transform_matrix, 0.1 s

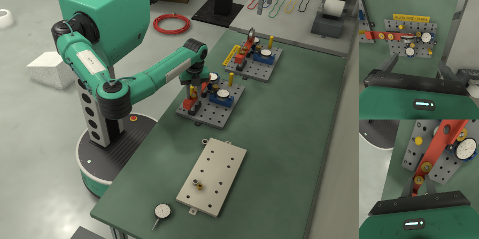R 503 -57 122, 0 0 -100, 74 68 0, 32. L 551 502 272, 0 0 -100, 0 100 0, 110. Base. Camera 1019 -975 1028, -38 60 -71, 85 53 0
right matrix: -0.675 0.738 -0.001 0.503 0.738 0.675 -0.001 -0.057 0.001 -0.001 -1.000 0.122; gripper: 0.032
left matrix: -1.000 -0.001 -0.003 0.551 -0.001 1.000 0.000 0.502 0.003 0.000 -1.000 0.272; gripper: 0.110
base: 0.000 0.000 0.000

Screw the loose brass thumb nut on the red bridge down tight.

right matrix: -0.680 0.734 -0.001 0.503 0.734 0.680 0.001 -0.057 0.001 0.000 -1.000 0.122
left matrix: -1.000 -0.001 -0.002 0.551 -0.001 1.000 -0.001 0.502 0.002 -0.001 -1.000 0.272
